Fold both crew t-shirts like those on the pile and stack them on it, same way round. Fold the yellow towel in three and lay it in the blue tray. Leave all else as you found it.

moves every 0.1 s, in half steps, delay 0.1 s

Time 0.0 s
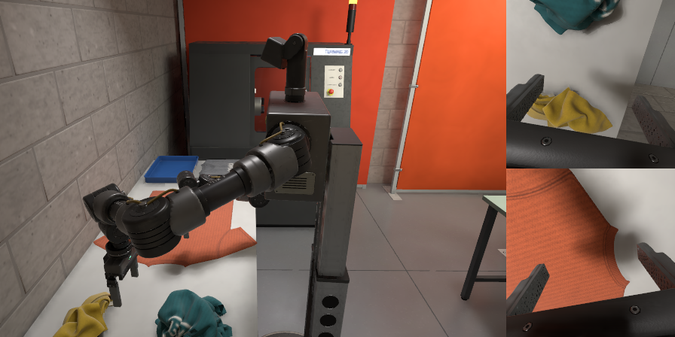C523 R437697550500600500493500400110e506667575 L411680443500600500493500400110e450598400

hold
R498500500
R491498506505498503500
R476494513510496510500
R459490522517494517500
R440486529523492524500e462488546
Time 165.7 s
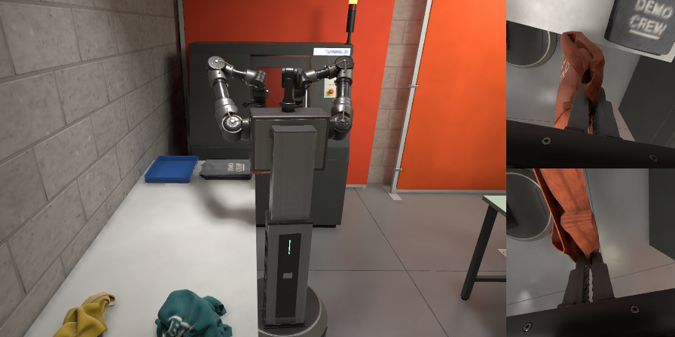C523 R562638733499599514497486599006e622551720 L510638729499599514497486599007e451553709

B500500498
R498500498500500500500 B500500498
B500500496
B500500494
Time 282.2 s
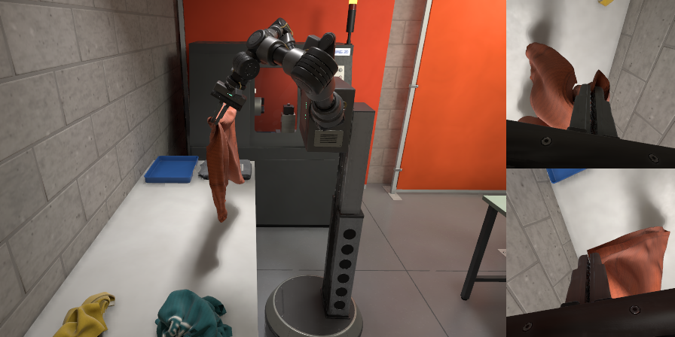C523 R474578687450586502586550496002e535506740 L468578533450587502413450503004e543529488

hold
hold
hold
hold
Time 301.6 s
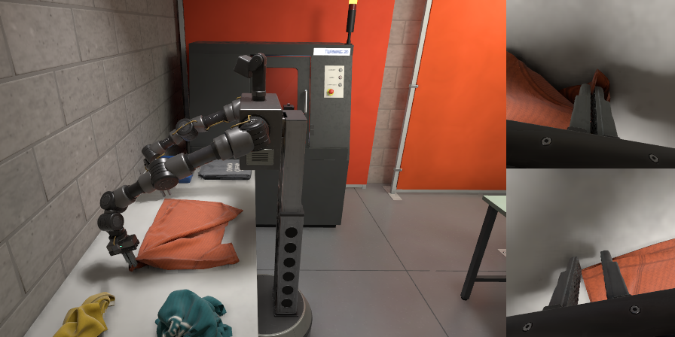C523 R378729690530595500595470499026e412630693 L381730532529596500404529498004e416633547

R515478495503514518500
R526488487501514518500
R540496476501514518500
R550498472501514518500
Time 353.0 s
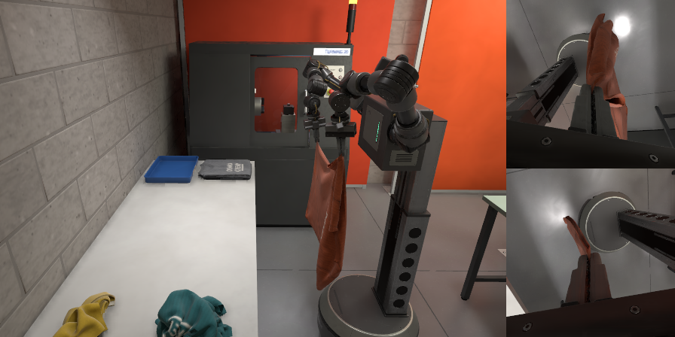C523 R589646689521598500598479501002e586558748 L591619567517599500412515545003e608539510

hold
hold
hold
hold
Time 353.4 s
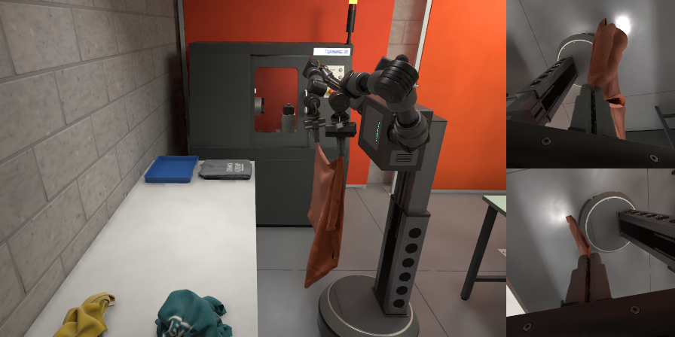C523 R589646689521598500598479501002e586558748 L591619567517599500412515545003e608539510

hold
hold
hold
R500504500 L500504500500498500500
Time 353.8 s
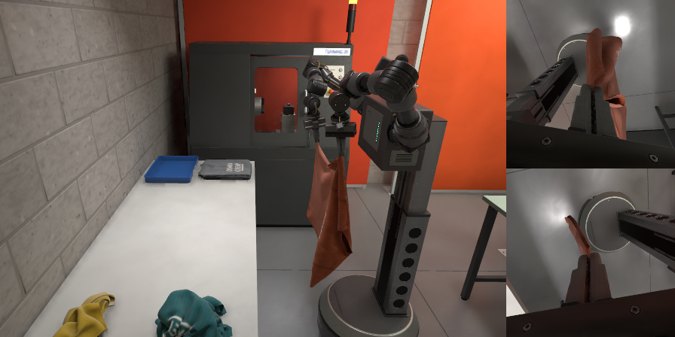C523 R589646689521598500598479501002e586558748 L591619567517599500412515545003e608539510

R498522502 L498520502496492499500
R497542505500500498500 L496540503493484497500
R495556507 L493552505491480496500
R494558509501500496500 L491556506491478496500
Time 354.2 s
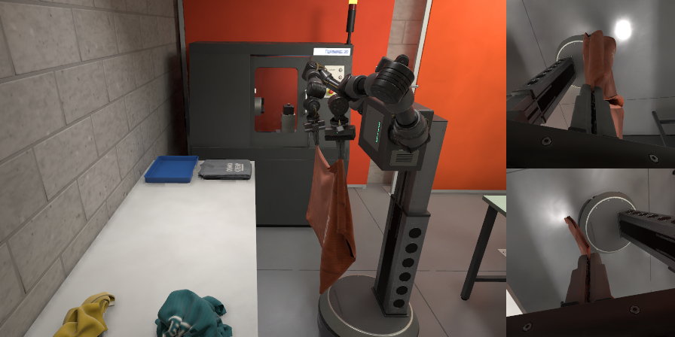C523 R588651690521598500598479501002e584561747 L591624567518598498409517539003e605540511

R495558507 L491556506491478496500
R497558507 L495554505491478496500
R497556507500500498500 L495552505491478496500e459524522
R497552507 L497550505491478496500e463522521
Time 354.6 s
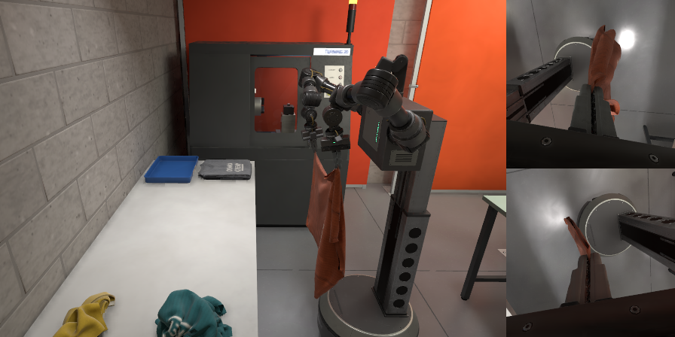C523 R587662691523597500597477501002e580570747 L589635568521598495405522524003e597545515

R497536507 L496534503
L498514502498494498500
R500502500
hold
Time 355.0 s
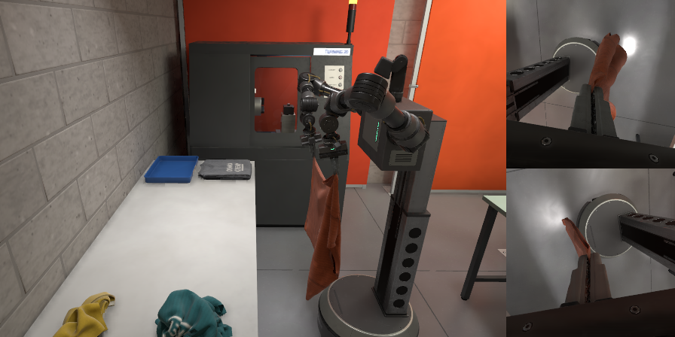C523 R587668692524597500597476501002e578576747 L588641569523597494404524516003e592548518

hold
hold
hold
R498500500
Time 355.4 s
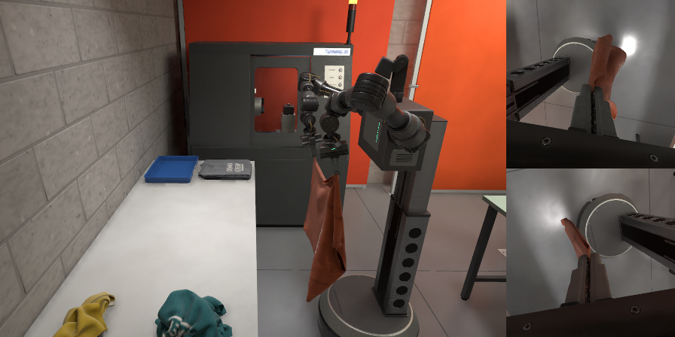C523 R587668692524597500597476501002e578576747 L588641569523597494404524516003e592548518

hold
R500498500 L502500500
hold
hold
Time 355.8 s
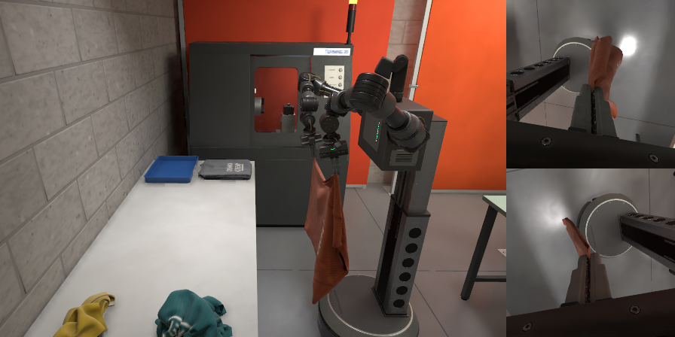C523 R587668692524597500597476501002e578576747 L588641569523597494404524516003e592548518

hold
hold
hold
R502502500
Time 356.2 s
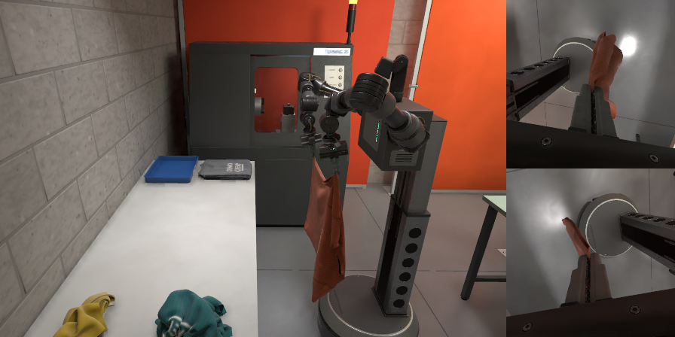C523 R587668692524597500597476501002e578576747 L588641569523597494404524516003e592548518

R502510500e499504496 L500510500e502510500
R500528500e499522496 L500528500e502528500
R500544500e500540498 L500546500e500546498
R500556500e498554498 L500554500e498554498
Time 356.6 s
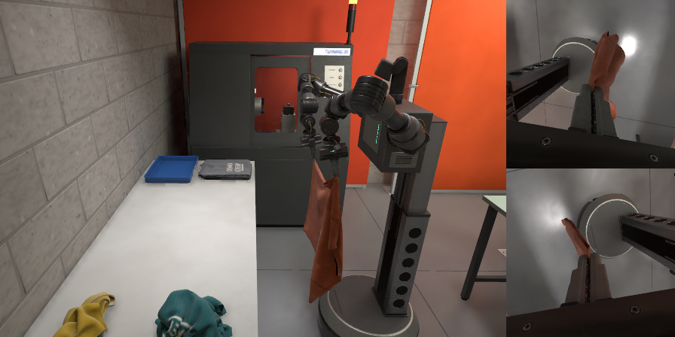C523 R587672692524597500597476501002e578577747 L588644569523597494404524516003e592551518

R500558500e498556498 L500556500e496554499
R500552500e498552498 L500552500e498550500
R500538500e502542502 L500540500e506542499
R500520500
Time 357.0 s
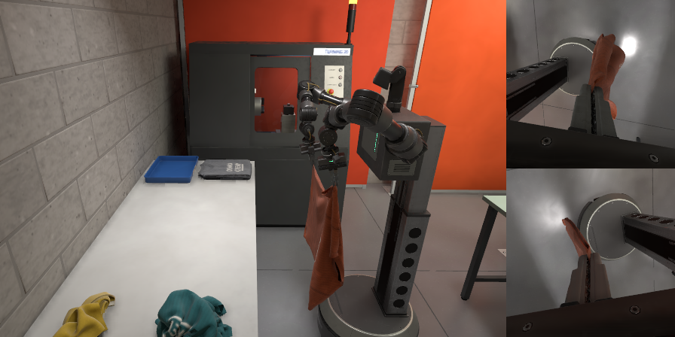C523 R587682692524597500597476501002e578587747 L588655569523597494404524516003e591561518

L502504500
hold
hold
hold
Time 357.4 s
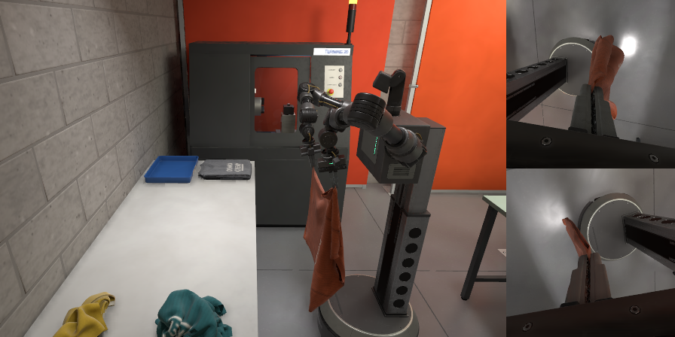C523 R587683692524597500597476501002e578590747 L588656569523597494404524516003e592564518

hold
hold
hold
B501500500
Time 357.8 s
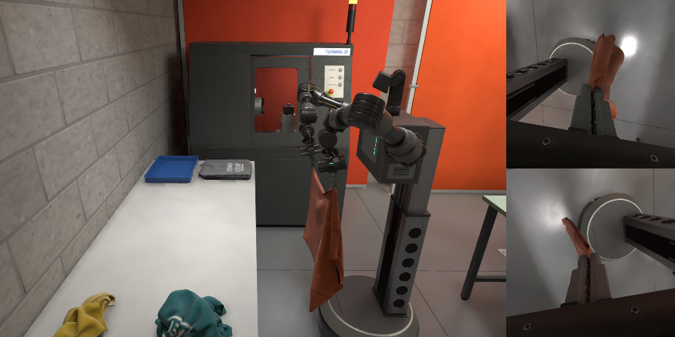C523 R587684692524597500597476501002e578590747 L588656569523597494404524516003e592564518

B505500500
B511500500
B519500500
B526500500
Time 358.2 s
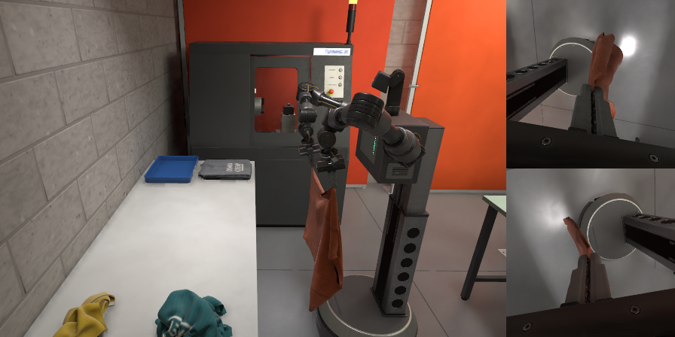C523 R584683692523597500597477501002e576590747 L586656569523597494404524516003e590564518

B533500500
B539500500
B545500500
B550500500
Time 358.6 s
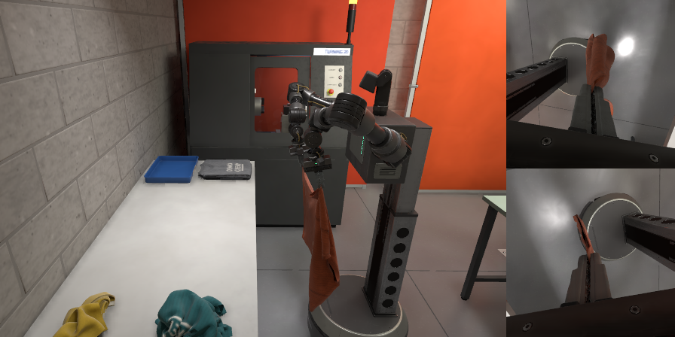C523 R569684692524597500597476501002e563590747 L571656569523597494404524516003e577564518

B556500500
B561500500
B565500500
B568500500
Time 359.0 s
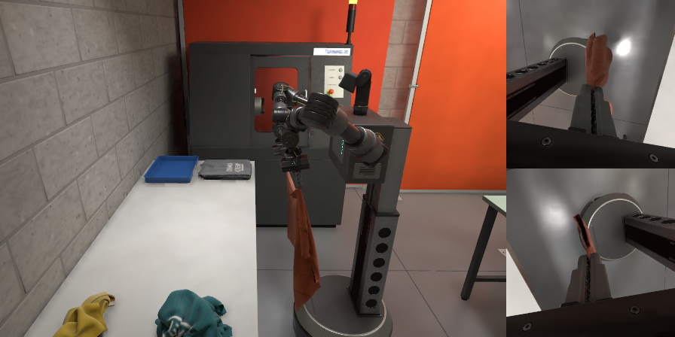C523 R546683691524597500597476501002e540590746 L547656568523597494404524516003e554564518

B570500500
B574500500
B575500500
B576500500
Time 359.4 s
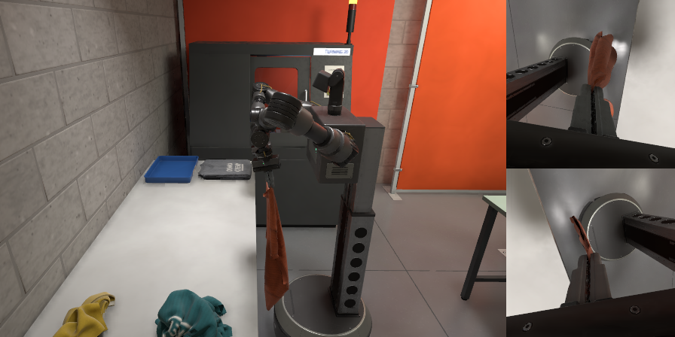C523 R516684691524597500597476501002e511590746 L518656568523597494404524516003e525564517

B577500500
B576500500
B575500500
B573500500
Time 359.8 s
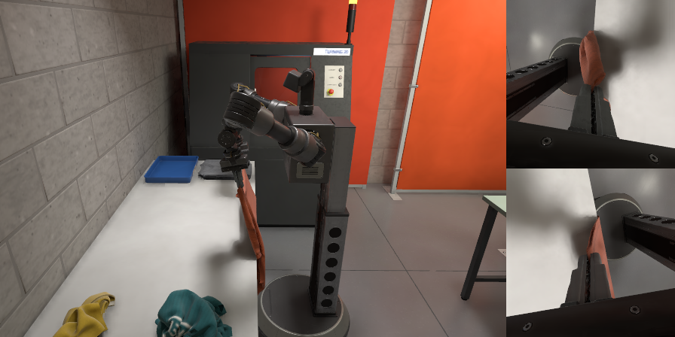C523 R484684691524597500597476501002e479590746 L485656568523597494404524516003e493564517

B570500500
B567500500
B564500500
B559500500
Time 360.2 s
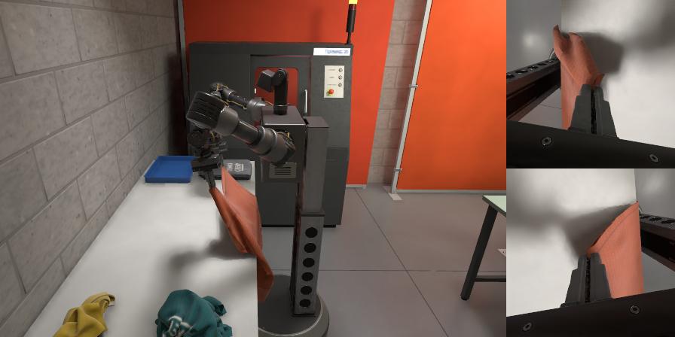C523 R455684690524597500597476501002e450590745 L457656567523597494404524516003e463564517

B555500500
B549500500
B543500500
B537500499
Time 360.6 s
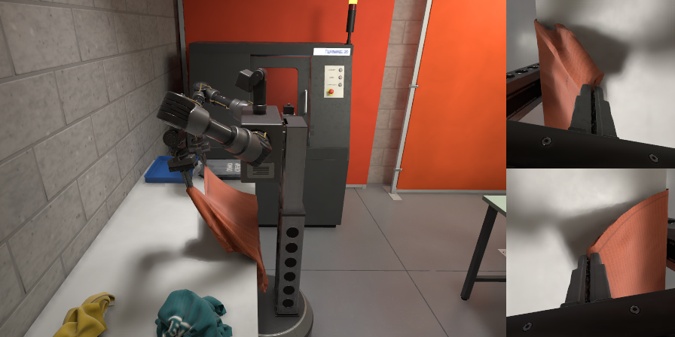C523 R433684690524597500597476501002e427590745 L434656567524597494404524516003e440564516

B531500499
B524500500
B516500500
B510500500
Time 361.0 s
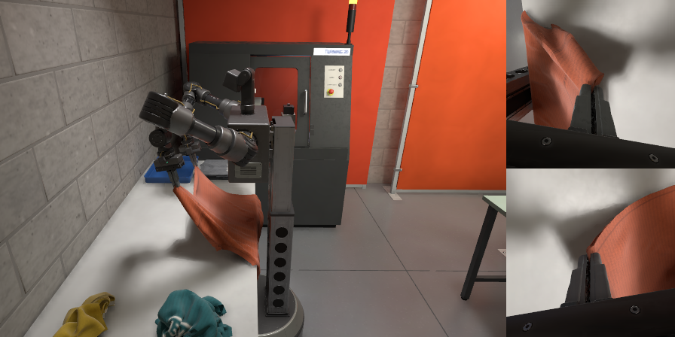C523 R421684690524597500597476501002e413590745 L422656567524597494404524516003e427564516

hold
hold
hold
hold
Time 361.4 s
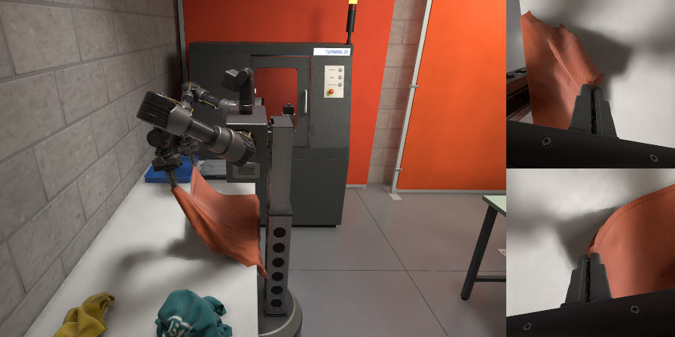C523 R419684690524597500597476501002e411590745 L421656567523597494404524516003e424564516

hold
hold
hold
hold
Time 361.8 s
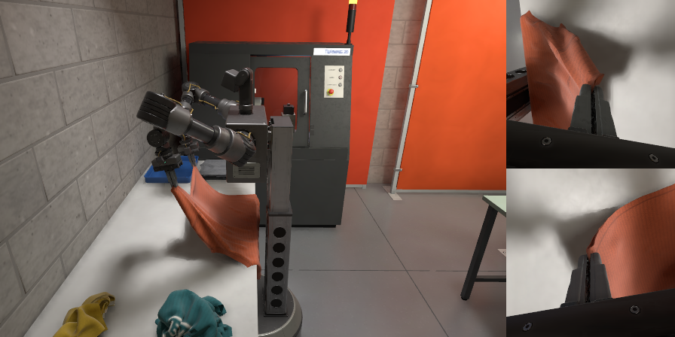C523 R419684690524597500597476501002e411590745 L421656567523597494404524516003e424564516

hold
hold
hold
hold
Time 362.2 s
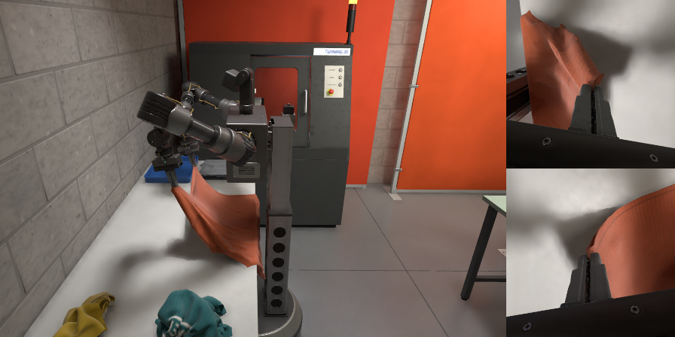C523 R419684690524597500597476501002e411590745 L421656567523597494404524516003e424564516

hold
hold
hold
hold
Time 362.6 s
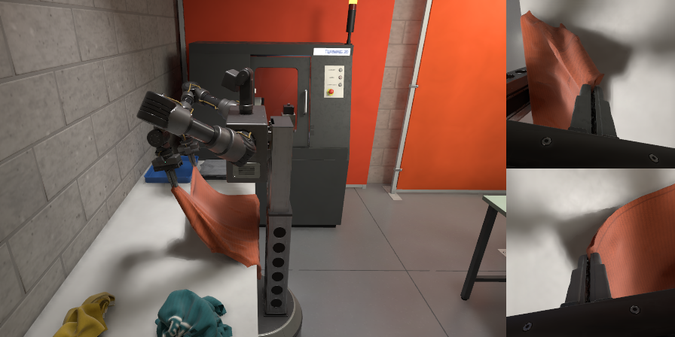C523 R419684690524597500597476501002e411590745 L421656567523597494404524516003e424564516

hold
hold
hold
hold
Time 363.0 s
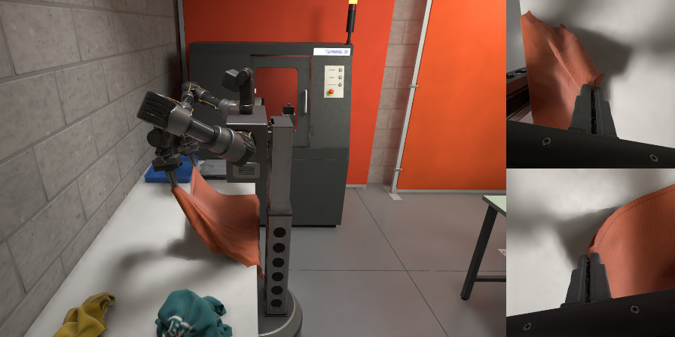C523 R419684690524597500597476501002e411590745 L421656567523597494404524516003e424564516

hold
hold
hold
hold
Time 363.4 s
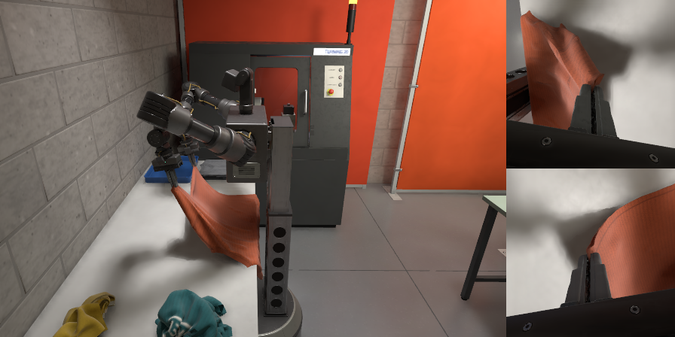C523 R419684690524597500597476501002e411590745 L421656567523597494404524516003e424564516

hold
hold
hold
hold
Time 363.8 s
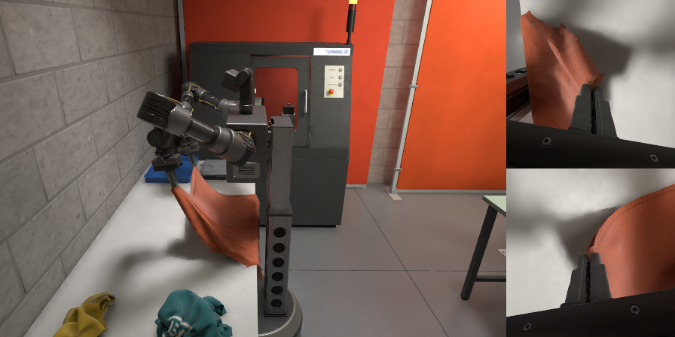C523 R419684690524597500597476501002e411590745 L421656567523597494404524516003e424564516

hold
hold
R500500500 L500500500
R494504499 L492506500
R488508500 L484512499
